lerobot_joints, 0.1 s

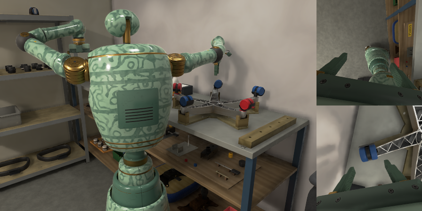R joints 116 73 -95 48 -141 128 -126, 424 -687 217, -1 -1 -100, -81 59 1, 76. L joints 134 51 -96 113 164 -126 106, 402 224 322, 0 0 -100, -3 -100 0, 110. Torso joints 298. Base. Camera -1077 185 495, 92 -27 -29, -28 -96 -2
{"right_j1.pos": 116.4, "right_j2.pos": 73.5, "right_j3.pos": -95.5, "right_j4.pos": 47.5, "right_j5.pos": -140.6, "right_j6.pos": 128.1, "right_j7.pos": -126.2, "right_grip.pos": 69, "left_j1.pos": 134.4, "left_j2.pos": 50.7, "left_j3.pos": -96.1, "left_j4.pos": 113.0, "left_j5.pos": 163.6, "left_j6.pos": -125.8, "left_j7.pos": 106.3, "left_grip.pos": 100, "t1.pos": 298.1, "forward.pos": 0.0, "left.pos": 0.0, "turn_left.pos": 0.0}

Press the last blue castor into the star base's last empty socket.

{"done": true}
